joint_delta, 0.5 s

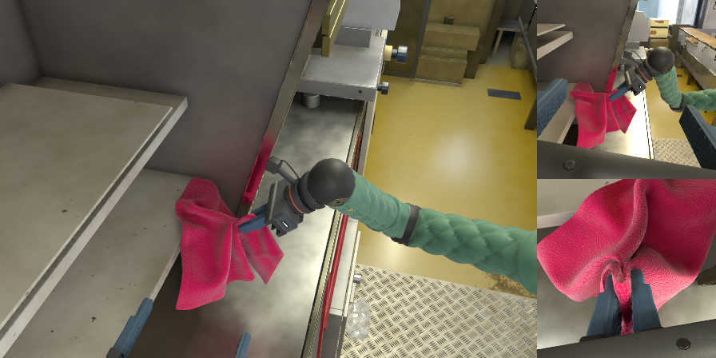R joints 43 40 -20 130 -141 98 35, 738 -265 1214, 77 11 -62, 14 -99 0, 11. L joints 61 44 -29 114 124 -56 140, 680 117 1434, 3 -100 -7, -98 -2 -22, 110. Torso joints 721. Camera 514 399 1928, 20 -74 -65, -97 -26 0

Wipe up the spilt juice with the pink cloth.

R362583580529510476525495 L499500500500500500499500
